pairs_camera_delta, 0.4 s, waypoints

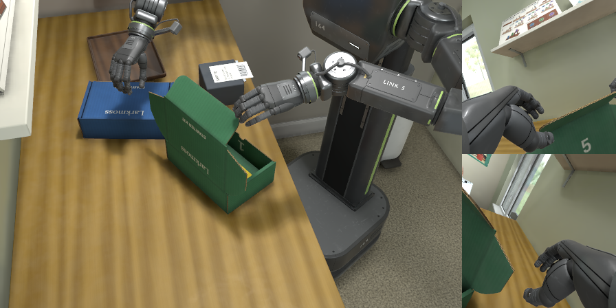R -231 -162 1165, 0 89 45, -51 39 -77, 36, tips 13 15 104, 18 64 105, 3 64 105, -11 65 102, -23 66 92. L 29 -90 996, -69 43 59, 63 -5 77, 32, tips 13 -17 105, 18 -62 105, 4 -62 105, -10 -61 103, -23 -62 92. Base. Camera 958, 1 -67 -74

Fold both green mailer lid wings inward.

R: position x=+0 y=+1 z=+0 rotation rx=+0.1 ry=+0.0 rz=+0.0 grip=+1 thumb thumb_x=+0 thumb_y=-1 thumb_z=+0 index index_x=+0 index_y=+1 index_z=+0 middle middle_x=+0 middle_y=+1 middle_z=+0 ring ring_x=+0 ring_y=+0 ring_z=+0 little little_x=+0 little_y=+0 little_z=+0 | L: position x=+28 y=+73 z=-46 rotation rx=+3.3 ry=+9.2 rz=-7.3 grip=+4 thumb thumb_x=+0 thumb_y=+3 thumb_z=+0 index index_x=+0 index_y=-2 index_z=+0 middle middle_x=+0 middle_y=-1 middle_z=+0 ring ring_x=+0 ring_y=-4 ring_z=-1 little little_x=+1 little_y=-4 little_z=+0 | base forward=+0 left=+0 turn_left=+0.0
